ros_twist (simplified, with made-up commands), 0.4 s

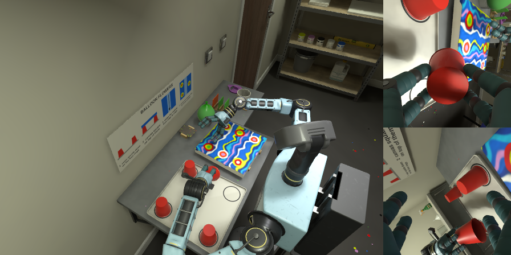R 481 -216 190, 37 81 -46, -57 -19 -80, 99, tips 19 -58 131, 19 58 131, -19 58 131, -19 -57 131. L 360 0 162, 12 -74 -66, 2 -66 75, 39, tips 19 27 131, 19 -27 131, -19 -27 131, -19 27 131. Base. Camera 104 553 1095, 37 -60 -71, -85 -52 -1

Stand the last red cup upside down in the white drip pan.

right_twist: {linear: {x: 0.009, y: -0.260, z: -0.023}, angular: {x: -0.49, y: 0.90, z: -0.55}}
right_gripper: {position: 0.099}
right_thumb: {thumb_x: 0.000, thumb_y: 0.000, thumb_z: 0.000}
right_index: {index_x: 0.000, index_y: 0.000, index_z: 0.000}
right_middle: {middle_x: 0.000, middle_y: 0.000, middle_z: 0.000}
right_ring: {ring_x: 0.000, ring_y: 0.000, ring_z: 0.000}
left_twist: {linear: {x: -0.153, y: -0.093, z: -0.066}, angular: {x: 1.16, y: 0.06, z: -0.06}}
left_gripper: {position: 0.024}
left_thumb: {thumb_x: 0.000, thumb_y: 0.000, thumb_z: 0.000}
left_index: {index_x: 0.000, index_y: 0.000, index_z: 0.000}
left_middle: {middle_x: 0.000, middle_y: 0.000, middle_z: 0.000}
left_ring: {ring_x: 0.000, ring_y: 0.000, ring_z: 0.000}
cmd_vel: {linear: {x: 0.000, y: 0.000}, angular: {z: 0.000}}
